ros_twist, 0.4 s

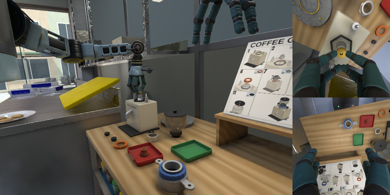R 564 -78 389, 0 0 -100, 0 100 0, 112, tips 19 -66 131, 19 66 131, -19 66 131, -19 -66 131. L 518 448 202, -6 7 -100, -79 -61 0, 17, tips 18 17 130, 19 -16 131, -19 -5 127, -19 6 127. Base. Camera 256 -387 324, 35 92 -18, 93 -36 -6

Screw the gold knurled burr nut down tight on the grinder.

right_twist: {linear: {x: 0.000, y: 0.000, z: 0.000}, angular: {x: 0.00, y: 0.00, z: 0.00}}
right_gripper: {position: 0.112}
right_thumb: {thumb_x: 0.000, thumb_y: 0.000, thumb_z: 0.000}
right_index: {index_x: 0.000, index_y: 0.000, index_z: 0.000}
right_middle: {middle_x: 0.000, middle_y: 0.000, middle_z: 0.000}
right_ring: {ring_x: 0.000, ring_y: 0.000, ring_z: 0.000}
left_twist: {linear: {x: 0.000, y: 0.000, z: 0.000}, angular: {x: -0.01, y: 0.01, z: -0.07}}
left_gripper: {position: 0.002}
left_thumb: {thumb_x: 0.000, thumb_y: 0.000, thumb_z: 0.000}
left_index: {index_x: 0.000, index_y: 0.000, index_z: 0.000}
left_middle: {middle_x: 0.000, middle_y: 0.000, middle_z: 0.000}
left_ring: {ring_x: 0.000, ring_y: 0.000, ring_z: 0.000}
cmd_vel: {linear: {x: 0.000, y: 0.000}, angular: {z: 0.000}}
